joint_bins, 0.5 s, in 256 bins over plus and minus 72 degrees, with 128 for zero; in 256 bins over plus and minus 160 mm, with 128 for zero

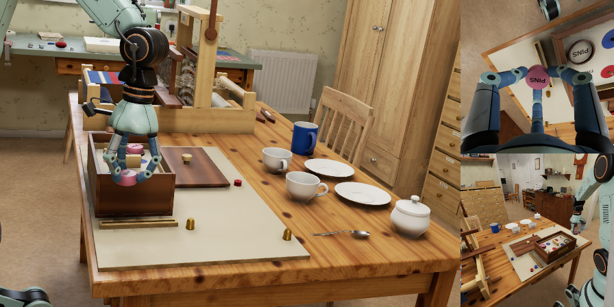R joints 42 1 119 5 54 -74, 258 -244 130, -9 -2 -100, 86 50 -9, 36, tips 0 -26 146, 23 13 146, -22 13 146. Torso joints 114. Base. Camera -51 -1200 524, 47 83 -31, 88 -45 12

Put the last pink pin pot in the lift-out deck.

107 119 138 128 125 156 38 128 128 128 127 128 128 129 127 128 128 128 128 128
